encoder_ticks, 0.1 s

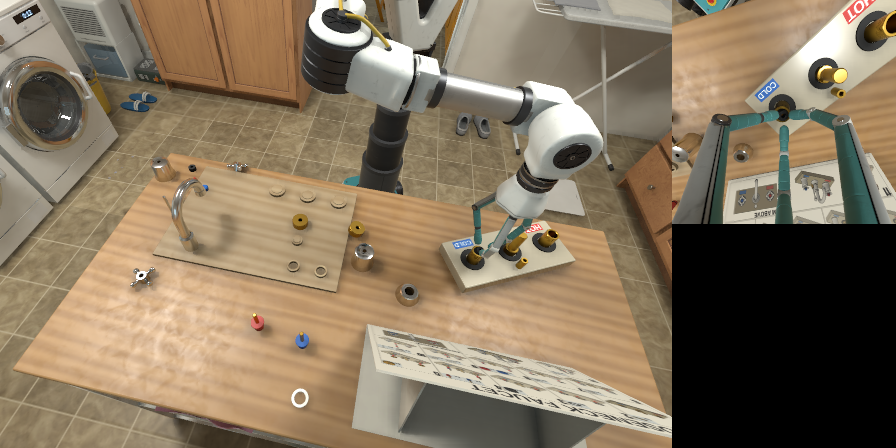R joints 86 29 -96 95 84 -82 51, 609 -75 97, 1 0 -100, 96 27 1, 19, tips 0 -16 199, 14 8 199, -13 8 199. Torso joints 426. Base. Camera 864 -537 698, -54 23 -81, 32 95 5
3021,2373,956,3129,3005,1116,2631,19,0,-16,199,14,8,199,-13,8,199,426,0,0,2048

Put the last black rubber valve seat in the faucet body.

3021,2373,956,3129,3005,1117,2631,12,0,-12,199,10,6,199,-11,7,199,426,0,0,2048
